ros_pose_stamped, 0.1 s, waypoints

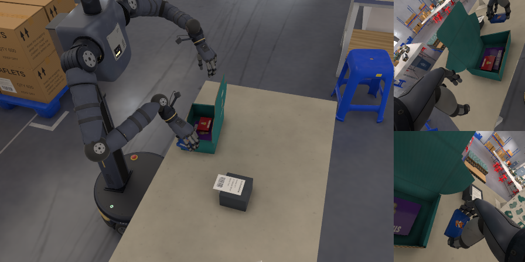R 445 -199 127, 0 -1 -100, 95 -30 0, 71, tips 16 5 125, 21 91 125, 4 91 125, -12 90 121, -28 88 109. L 442 219 201, 0 1 -100, -77 64 0, 59, tips 15 -10 125, 24 -84 126, 7 -84 125, -10 -40 66, -21 -39 60. Base. Camera 799 -1213 1264, -20 68 -71, 97 22 -7
right_pose: {position: {x: 0.4452, y: -0.1990, z: 0.1266}, orientation: {x: 0.806, y: 0.592, z: -0.002, w: 0.002}}
right_gripper: {position: 0.0711}
right_thumb: {thumb_x: 0.0159, thumb_y: 0.0046, thumb_z: 0.1247}
right_index: {index_x: 0.0213, index_y: 0.0905, index_z: 0.1254}
right_middle: {middle_x: 0.0039, middle_y: 0.0909, middle_z: 0.1255}
right_ring: {ring_x: -0.0124, ring_y: 0.0902, ring_z: 0.1214}
right_little: {little_x: -0.0277, little_y: 0.0885, little_z: 0.1095}
left_pose: {position: {x: 0.4424, y: 0.2190, z: 0.2010}, orientation: {x: -0.423, y: 0.906, z: 0.003, w: 0.001}}
left_gripper: {position: 0.0594}
left_thumb: {thumb_x: 0.0153, thumb_y: -0.0099, thumb_z: 0.1247}
left_index: {index_x: 0.0239, index_y: -0.0843, index_z: 0.1255}
left_middle: {middle_x: 0.0066, middle_y: -0.0843, middle_z: 0.1253}
left_ring: {ring_x: -0.0099, ring_y: -0.0401, ring_z: 0.0661}
left_little: {little_x: -0.0213, little_y: -0.0389, little_z: 0.0599}
base: {forward: 0.0000, left: 0.0000, turn_left: 0.000}

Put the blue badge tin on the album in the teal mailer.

right_pose: {position: {x: 0.4524, y: -0.1716, z: 0.1265}, orientation: {x: 0.788, y: 0.616, z: 0.003, w: -0.002}}
right_gripper: {position: 0.0570}
right_thumb: {thumb_x: 0.0157, thumb_y: 0.0145, thumb_z: 0.1247}
right_index: {index_x: 0.0213, index_y: 0.0852, index_z: 0.1257}
right_middle: {middle_x: 0.0039, middle_y: 0.0886, middle_z: 0.1254}
right_ring: {ring_x: -0.0122, ring_y: 0.0878, ring_z: 0.1214}
right_little: {little_x: -0.0277, little_y: 0.0884, little_z: 0.1096}
left_pose: {position: {x: 0.4415, y: 0.2186, z: 0.2009}, orientation: {x: -0.426, y: 0.905, z: 0.002, w: 0.001}}
left_gripper: {position: 0.0588}
left_thumb: {thumb_x: 0.0153, thumb_y: -0.0097, thumb_z: 0.1247}
left_index: {index_x: 0.0239, index_y: -0.0845, index_z: 0.1255}
left_middle: {middle_x: 0.0066, middle_y: -0.0845, middle_z: 0.1255}
left_ring: {ring_x: -0.0099, ring_y: -0.0402, ring_z: 0.0657}
left_little: {little_x: -0.0211, little_y: -0.0395, little_z: 0.0592}
base: {forward: 0.0006, left: 0.0000, turn_left: 0.001}
